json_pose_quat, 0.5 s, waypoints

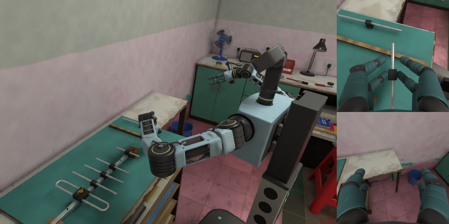R 503 -403 290, 87 0 -50, 0 -100 0, 112, tips 19 -66 131, 19 66 131, -19 66 131, -19 -66 131. L 509 193 97, 33 -53 -78, -84 -54 1, 26, tips 19 21 131, 19 -21 131, -19 -16 131, -19 15 131. Base. Camera -201 963 804, 55 -69 -47, -75 -65 9
{"right": {"position": [0.503, -0.403, 0.290], "rotation": [0.001, 0.865, 0.002, 0.502], "gripper": 0.112, "thumb": [0.019, -0.066, 0.131], "index": [0.019, 0.066, 0.131], "middle": [-0.019, 0.066, 0.131], "ring": [-0.019, -0.066, 0.131]}, "left": {"position": [0.509, 0.193, 0.097], "rotation": [0.162, 0.827, -0.454, 0.289], "gripper": 0.026, "thumb": [0.019, 0.021, 0.131], "index": [0.019, -0.021, 0.131], "middle": [-0.019, -0.016, 0.131], "ring": [-0.019, 0.015, 0.131]}, "base": [0.000, 0.000, 0.000]}

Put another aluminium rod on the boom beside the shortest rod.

{"right": {"position": [0.502, -0.403, 0.290]}, "left": {"position": [0.510, 0.299, 0.130], "rotation": [0.069, 0.925, -0.184, 0.326], "gripper": 0.027, "thumb": [0.019, 0.022, 0.131], "index": [0.019, -0.022, 0.131], "middle": [-0.019, 0.001, 0.124], "ring": [-0.019, 0.000, 0.124]}}
